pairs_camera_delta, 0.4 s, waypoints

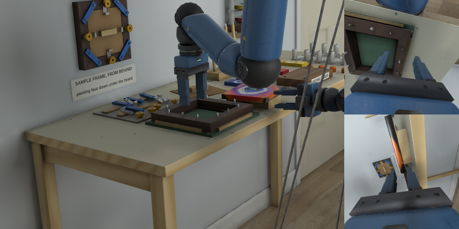R 323 -47 1723, -75 -3 66, 10 98 17, 30. L 58 -47 1587, 5 96 28, -64 25 -73, 66. Base. Camera 500, -6 -96 -28

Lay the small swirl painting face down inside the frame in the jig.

R: position x=-5 y=+5 z=-3 rotation rx=+3.4 ry=-2.4 rz=-1.4 | L: position x=+0 y=+0 z=+0 rotation rx=+0.0 ry=+0.2 rz=+0.0 | base forward=+0 left=+0 turn_left=+0.0
